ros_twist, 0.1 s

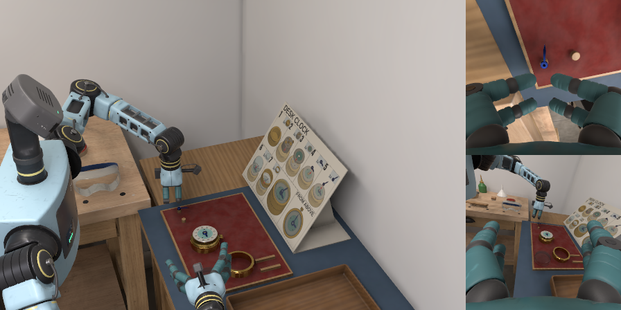R 428 -135 262, -13 99 -7, 97 14 22, 112, tips 19 -66 131, 19 66 131, -19 66 131, -19 -66 131. L 349 360 58, -1 0 -100, 4 -100 0, 15, tips 19 15 109, 19 -16 109, -19 -16 109, -19 15 109. Base. Camera 438 -1214 1277, 5 83 -56, 100 -6 0

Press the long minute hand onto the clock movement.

right_twist: {linear: {x: 0.000, y: 0.000, z: 0.000}, angular: {x: 0.00, y: 0.00, z: 0.00}}
right_gripper: {position: 0.112}
right_thumb: {thumb_x: 0.000, thumb_y: 0.000, thumb_z: 0.000}
right_index: {index_x: 0.000, index_y: 0.000, index_z: 0.000}
right_middle: {middle_x: 0.000, middle_y: 0.000, middle_z: 0.000}
right_ring: {ring_x: 0.000, ring_y: 0.000, ring_z: 0.000}
left_twist: {linear: {x: -0.002, y: -0.002, z: -0.118}, angular: {x: 0.00, y: 0.00, z: 0.00}}
left_gripper: {position: 0.015}
left_thumb: {thumb_x: 0.000, thumb_y: 0.000, thumb_z: 0.000}
left_index: {index_x: 0.000, index_y: 0.000, index_z: 0.000}
left_middle: {middle_x: 0.000, middle_y: 0.000, middle_z: 0.000}
left_ring: {ring_x: 0.000, ring_y: 0.000, ring_z: 0.000}
cmd_vel: {linear: {x: 0.000, y: 0.000}, angular: {z: 0.00}}
